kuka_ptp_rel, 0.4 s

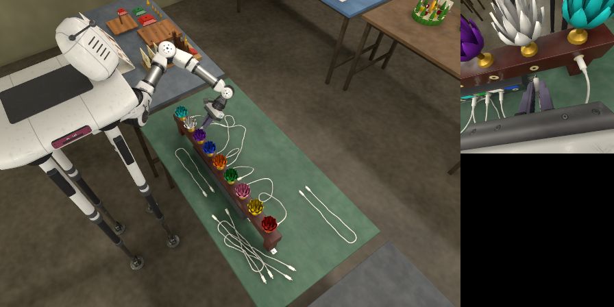R joints -39 107 114 108 42 89 129, 554 -75 933, -70 2 -71, 3 100 -1, 10. Torso joints 681. Base. Camera 53 -1069 2248, 32 47 -82, 81 -58 -2

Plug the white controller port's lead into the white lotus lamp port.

PTP_REL {A1 -1.00, A2 0.62, A3 -0.60, A4 3.00, A5 0.43, A6 -1.06, A7 -0.85}
GRIP(0.0)
